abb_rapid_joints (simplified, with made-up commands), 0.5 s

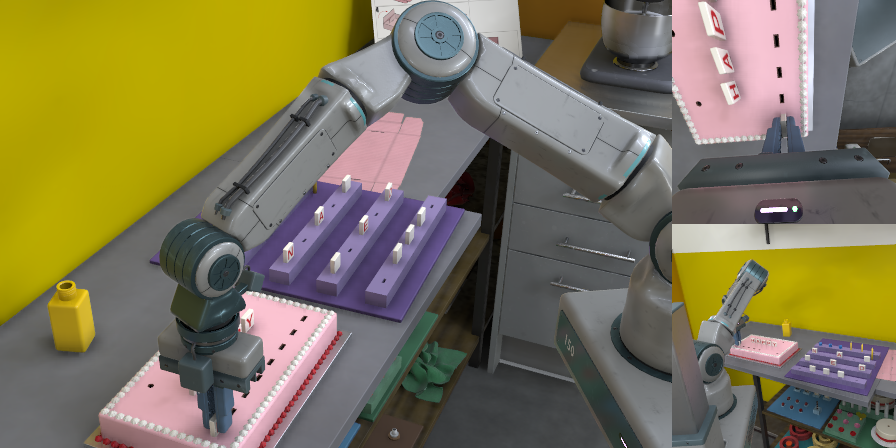R joints -150 -58 -127 88 -51 60 157, 634 23 65, -1 0 -100, -87 50 0, 8. Torso joints 463. Base. Camera 599 847 804, -11 -86 -50, -99 13 0
MoveAbsJ [-150.2,-58.4,-127.4,88.3,-51.3,60.4,156.7], v10, fine, tool0;
g_MoveTo 7.7;
Set_torso [463.1];
Set_base [0.0,0.0,0.0];

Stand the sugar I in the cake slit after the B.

MoveAbsJ [-150.1,-58.0,-127.2,88.5,-51.2,60.5,156.7], v10, fine, tool0;
g_MoveTo 30.1;
